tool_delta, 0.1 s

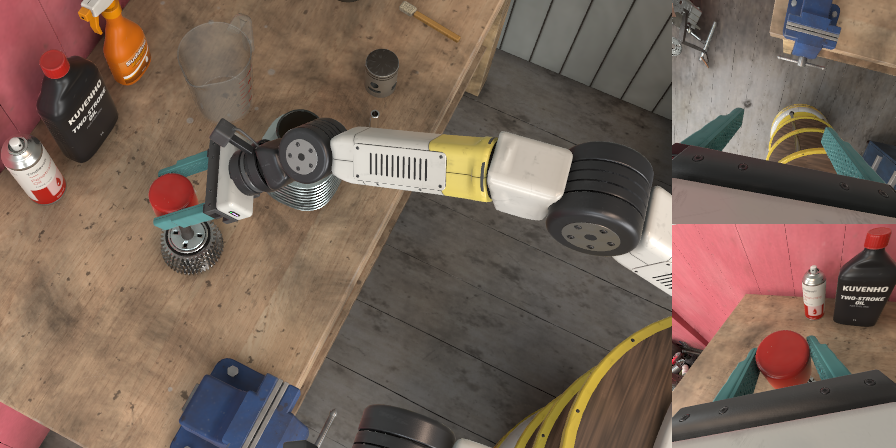R -234 1089 507, -82 57 1, 1 0 100, 64. L 50 904 80, 0 100 0, 45 0 89, 110. Camera 2155, 1 92 39, 100 -1 0

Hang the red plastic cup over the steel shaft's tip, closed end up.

R499500501500500500522 L500500500500500500500
